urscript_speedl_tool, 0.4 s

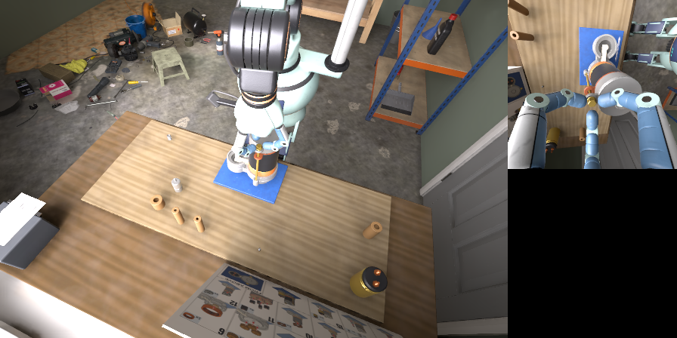R 27 422 358, 5 99 11, 74 -11 67, 20, tips 0 -18 132, 16 9 132, -15 9 133. Base. Camera 1438, 3 82 57, 100 -4 0

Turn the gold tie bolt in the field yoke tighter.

speedl(in_tool([-0.003, 0.001, 0.020, 0.00, 0.00, 0.00]), a=5)
rq_move(220)
set_thumb([0.000, 0.000, 0.000])
set_index([0.000, 0.000, 0.000])
set_middle([0.000, 0.000, 0.000])
set_base([0.000, 0.000, 0.000])
